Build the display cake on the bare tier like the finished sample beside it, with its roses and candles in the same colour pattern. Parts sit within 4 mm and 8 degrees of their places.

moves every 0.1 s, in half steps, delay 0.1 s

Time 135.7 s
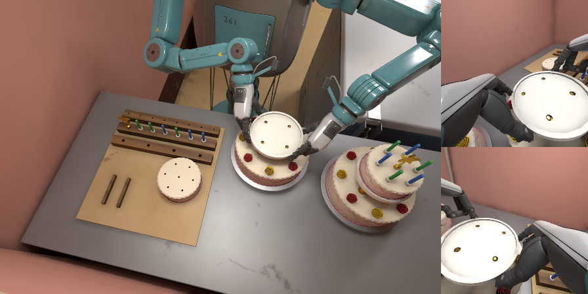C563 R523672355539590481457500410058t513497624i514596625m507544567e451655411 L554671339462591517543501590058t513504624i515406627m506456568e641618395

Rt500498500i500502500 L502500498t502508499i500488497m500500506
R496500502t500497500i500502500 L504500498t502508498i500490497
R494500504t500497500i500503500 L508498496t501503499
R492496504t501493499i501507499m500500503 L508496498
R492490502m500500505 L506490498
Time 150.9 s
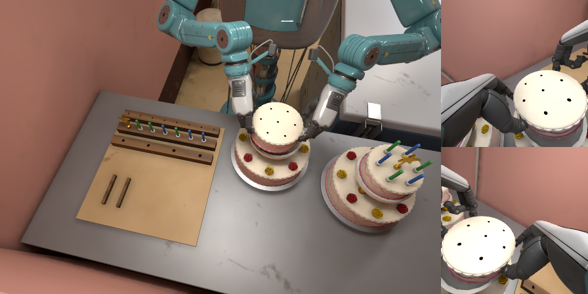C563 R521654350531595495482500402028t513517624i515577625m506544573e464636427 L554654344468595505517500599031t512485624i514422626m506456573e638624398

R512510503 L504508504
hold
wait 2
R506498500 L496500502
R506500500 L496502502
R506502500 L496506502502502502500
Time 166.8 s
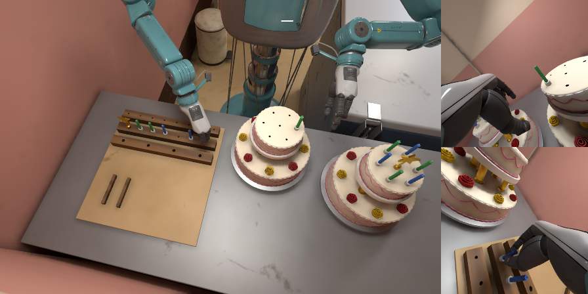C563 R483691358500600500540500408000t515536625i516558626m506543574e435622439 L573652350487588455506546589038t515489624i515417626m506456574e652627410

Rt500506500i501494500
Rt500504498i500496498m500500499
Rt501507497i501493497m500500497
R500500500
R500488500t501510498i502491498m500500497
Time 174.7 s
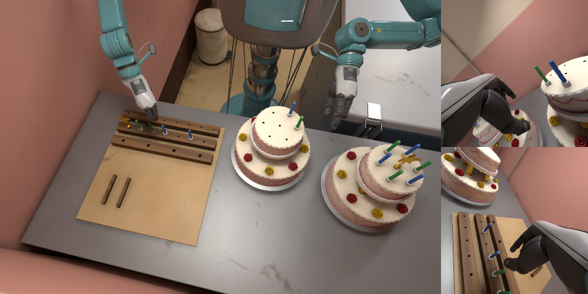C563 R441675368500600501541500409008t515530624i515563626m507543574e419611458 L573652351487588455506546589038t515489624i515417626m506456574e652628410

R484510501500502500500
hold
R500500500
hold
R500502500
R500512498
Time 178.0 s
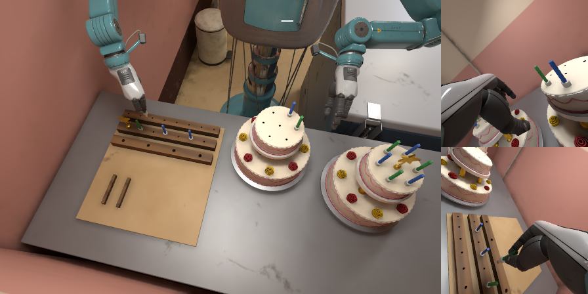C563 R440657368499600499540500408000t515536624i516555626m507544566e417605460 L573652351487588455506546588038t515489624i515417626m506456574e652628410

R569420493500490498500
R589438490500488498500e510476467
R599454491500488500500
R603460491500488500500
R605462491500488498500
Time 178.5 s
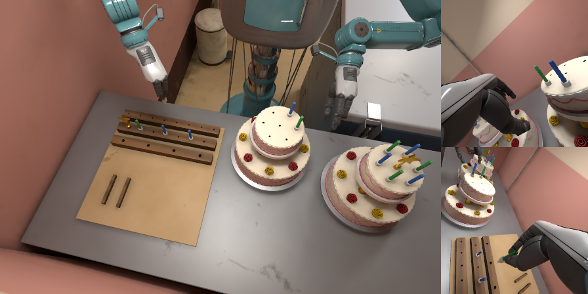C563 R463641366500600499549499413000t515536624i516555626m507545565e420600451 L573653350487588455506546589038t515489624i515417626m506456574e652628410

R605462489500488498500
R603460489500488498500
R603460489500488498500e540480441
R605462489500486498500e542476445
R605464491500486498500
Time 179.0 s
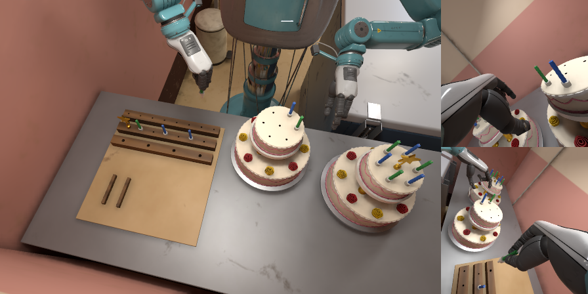C563 R491631363501600499559499419000t515536624i516555626m507545565e430595436 L573652350487588455506546588038t515489624i515417626m506456574e652628410

R605466491500486498500
R605470489498488500500
R607478489498490500500
R609486490500490498500
R607496489500488498500e573488453
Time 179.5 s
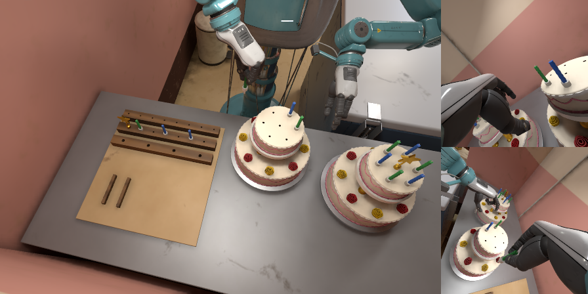C563 R519624360502600500567498426000t515536624i516555626m507545565e446592422 L573653351487588455506546589038t515489624i515417626m506456574e652627410

R593510490498490498500
R571528493498492500500
R540552497
R516568499
R504560500
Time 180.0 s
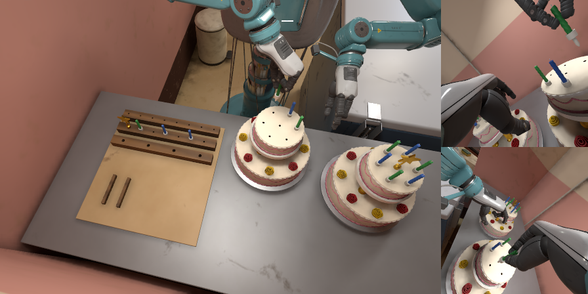C563 R535634359502600499571498430000t515536624i516555626m507545565e457595416 L573653350487588455506546589038t515489624i515417626m506456574e652628410

R500540500
R498520502
hold
R500500500
Rt502507498
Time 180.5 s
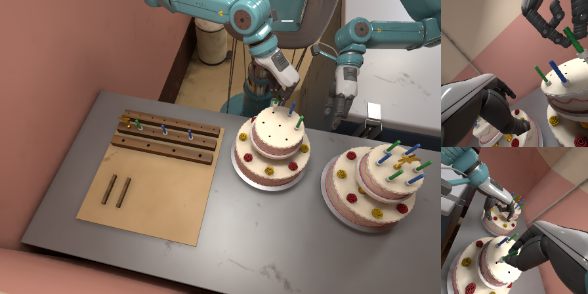C563 R535639359502600499571498430000t515536624i516555626m507545565e457599416 L573652351487588455506546588038t515489624i515417626m506456574e652627410

R500500498
R500506498
R500510498498500500500
R500516498496500500500
R500518498
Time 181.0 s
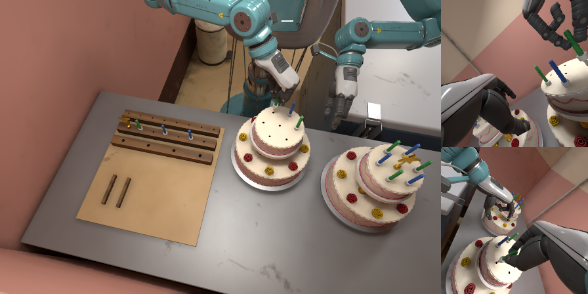C563 R535641358502600498571497430000t516536624i516555626m507545565e457600416 L573653350487588455506546589038t515489624i515417626m506456574e652627410

R500518498
R500518498
R500520500
R500522500
R500520500
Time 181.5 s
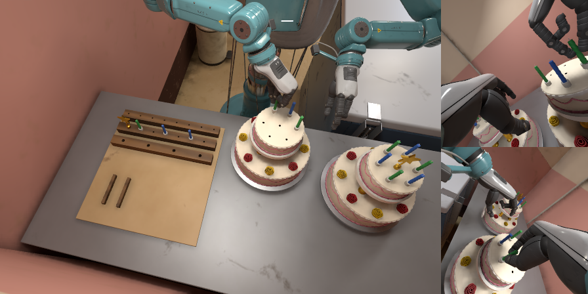C563 R535646358502600497571496430000t516536624i516555626m507545565e457602417 L573652351487588455506546588038t515489624i515417626m506456574e652627410

R500518500
R500512500
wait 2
Rt500505499i501495499
Rt500502500i500498500
Rt500499500i500501500
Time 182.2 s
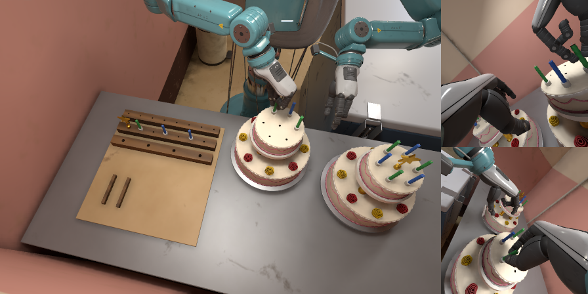C563 R536647358502600497571496430000t516536624i516555626m507545565e457604417 L573652351487588455506546588038t515489624i515417626m506456574e652628410

R498504500t500499500
R498490500t500498499i500502499
R498472500t500498500i499503500e496480500
R494448500t500494500i499507500m500500501e494468500
R484436501t500496500m500500502e488464503
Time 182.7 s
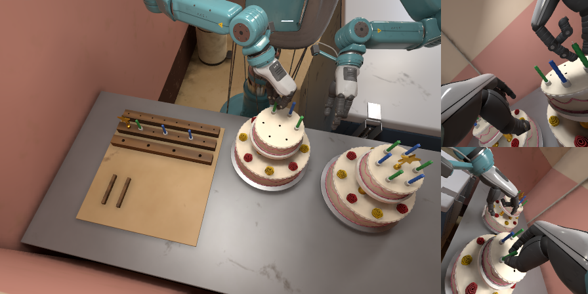C563 R535644358502600497571496430003t516533624i516557626m507545565e456600417 L573652350487588455506546589038t515489624i515417626m506456574e652627410

R458448503500504500500t500498500m500497505e471472512
R430470503502510500500m500498505e452486525
R404490503502514500500m500499504e435496538
R393504505502514500500e431502545
R393520507502514500500m500500502
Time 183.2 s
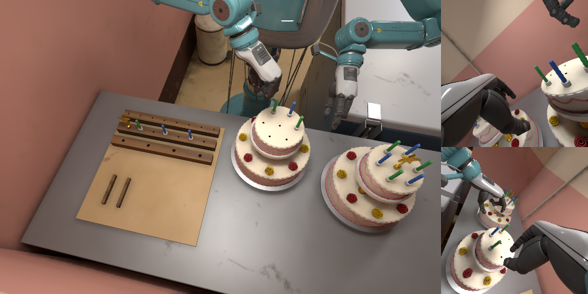C563 R518635359502600497566497425008t516530624i515563626m507543571e443597424 L573653351487588455506546589038t515489624i515417626m506456574e652628410

R399536505502514500500m500500502
R408556504502516502500
R416570504502516502500m499501502
R426582503502516502500
R432588503502516502500
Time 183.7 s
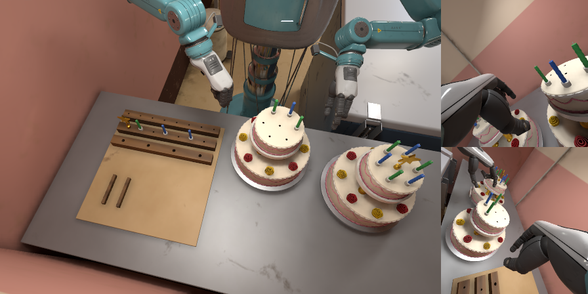C563 R493648360501600499555498416008t516530624i515563626m506543573e431604436 L573652350487588455506546589038t515489624i515417626m506456574e652628410

R434590503502514502500e480528533
R436588504500514500500e484526529
R440582504500514500500
R446574502502512502500
R460554501502508502500
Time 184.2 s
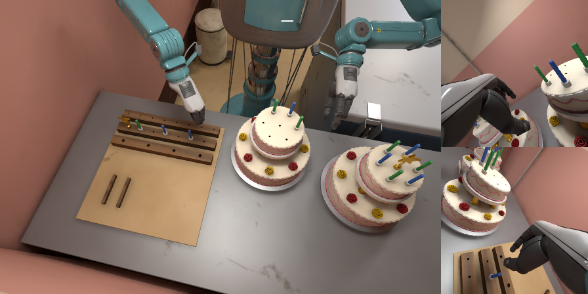C563 R476671361501600500543500410008t516530624i515563626m506543574e427612443 L573652351487588455506546588038t515489624i515417626m506456574e652627410

R478532500500504500500
R490514501
R496504500500502500500
hold
hold
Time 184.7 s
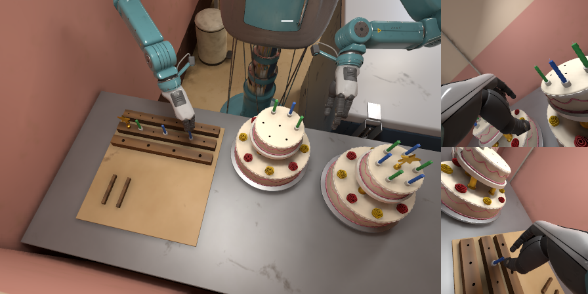C563 R471677361500600500540500408008t516530624i515563626m506543574e427614444 L573652351487588455506546589038t515489624i515417626m506456574e652627410

R500514498
R500528498498500502500
R500548498
R500556498
R500550500
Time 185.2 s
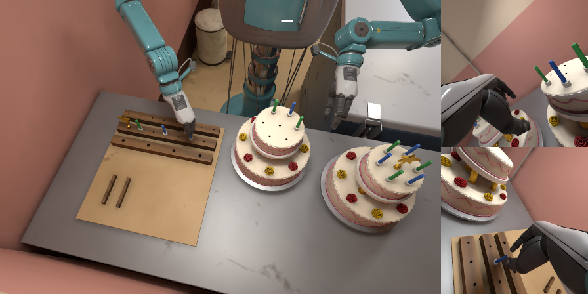C563 R471685361500600500540500408008t516530624i515563626m506543574e429618444 L573652351487588455506546589038t515489624i515417626m506456574e652627410

R500532500
R500516500
hold
hold
hold
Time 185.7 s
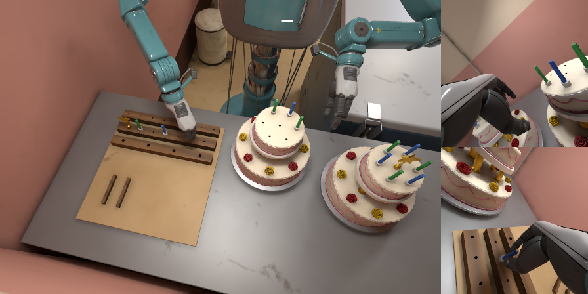C563 R471691361499600500540500408008t516530624i515563626m506543574e430620444 L573652350487588455506546589038t515489624i515417626m506456574e652627410

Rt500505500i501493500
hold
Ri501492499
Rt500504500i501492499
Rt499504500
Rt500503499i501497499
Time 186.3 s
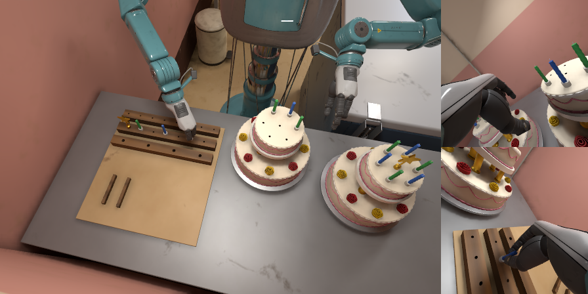C563 R471691361499600500540500408000t515535625i516555626m506543574e430620444 L573652350487588455506546589038t515489624i515417626m506456574e652627410

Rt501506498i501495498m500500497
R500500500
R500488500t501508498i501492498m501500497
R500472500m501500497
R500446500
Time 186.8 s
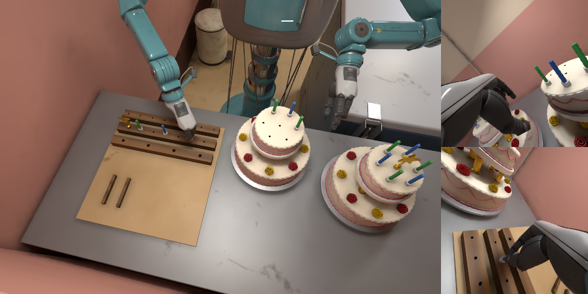C563 R471688361499600500540500408000t516539624i517551625m507544570e429619444 L573653350487588455506546589038t515489624i515417626m506456574e652627410

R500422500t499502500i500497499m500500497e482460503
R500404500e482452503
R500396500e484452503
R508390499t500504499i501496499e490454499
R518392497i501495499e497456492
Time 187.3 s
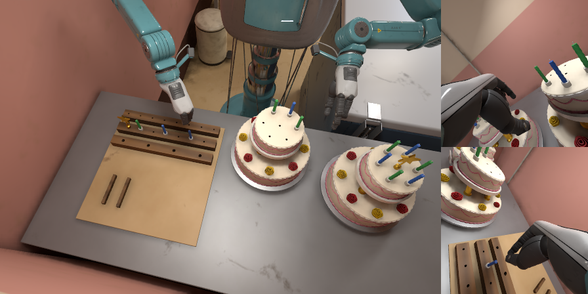C563 R472663361499600499540500408000t515539624i517551625m507544568e425607445 L573652351487588455506546589038t515489624i515417626m506456574e652628410

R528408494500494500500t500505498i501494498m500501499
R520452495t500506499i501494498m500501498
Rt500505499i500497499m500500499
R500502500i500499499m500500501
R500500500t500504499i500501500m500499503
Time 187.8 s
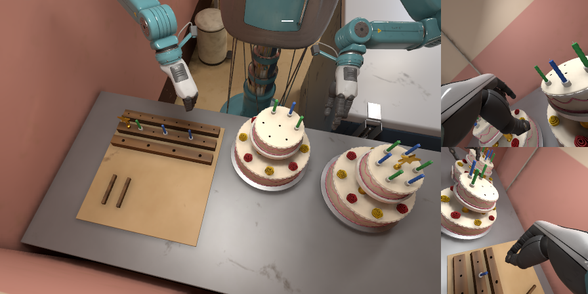C563 R476651360499600499542500409000t515538625i517549625m507544567e426603442 L573653350487588455506546589038t515489624i515417626m506456574e652627410

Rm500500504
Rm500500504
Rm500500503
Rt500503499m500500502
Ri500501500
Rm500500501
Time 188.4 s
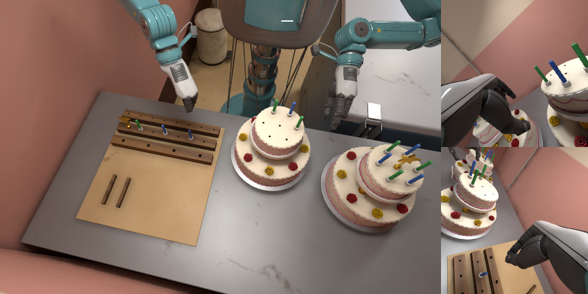C563 R476651360499600499542500409000t515538625i517549625m507544572e426603442 L573652350487588455506546589038t515489624i515417626m506456574e652627410

hold
Rt500504499
hold
hold
Rt500503499
hold
hold
hold
Rt500504499
Rm500500499
hold
Rt500503499
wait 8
R498512502
R494530502t500501499i500503501
R490558501500502500500t500496499i499509501m500500501
R486580501t500491499i498517502m500500502
R486592503500502500500t500491500i498514500
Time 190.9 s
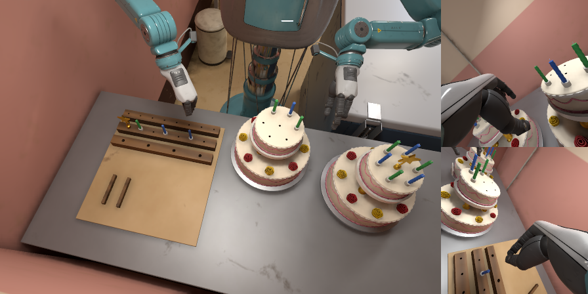C563 R474660360499600499542500409000t515536624i517552626m507544572e426608444 L573652351487588455506546589038t515489624i515417626m506456574e652627410

R486588503500502498500t500494500m500500502
R490568503i500504498
R494542502500502500500t500500501i500502499
R498520500
R498506500t500501500i499500500
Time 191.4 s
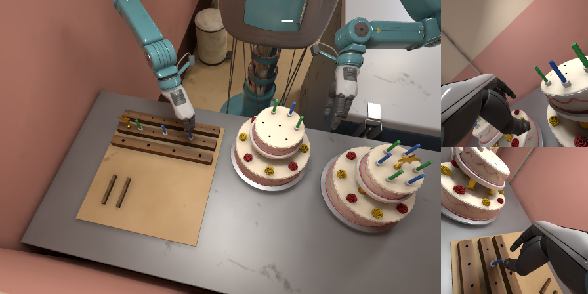C563 R472677361500600500540500408010t515529624i516564626m507544574e427614445 L573652350487588455506546589038t515489624i515417626m506456574e652627410

hold
Rt500501500
R500502500
R500512500
R500526500e504504494
R500546500
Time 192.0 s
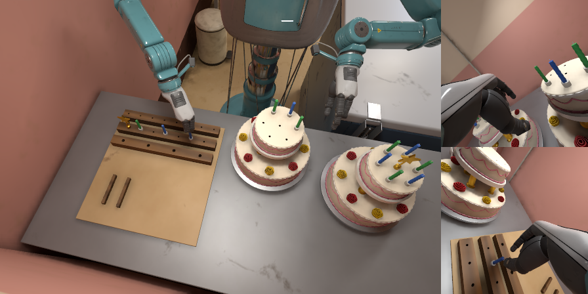C563 R471679361500600500540500408009t515530625i515564626m507544574e428615444 L573653351487588455506546589038t515489624i515417626m506456574e652628410

R500556498
R500550500
R500532500
R500516500
R500504500
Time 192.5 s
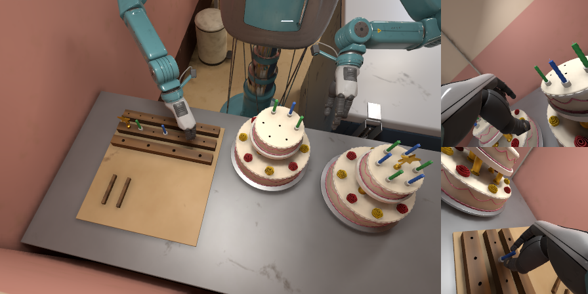C563 R471691361500600500540500408009t515530625i515564626m507544574e430620443 L573652350487588455506546589038t515489624i515417626m506456574e652628410

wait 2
Rt500503500i500498500
Rt500505500i500496500
Rt500505500
Rt500505500i501495500
Rt500505500i501495500
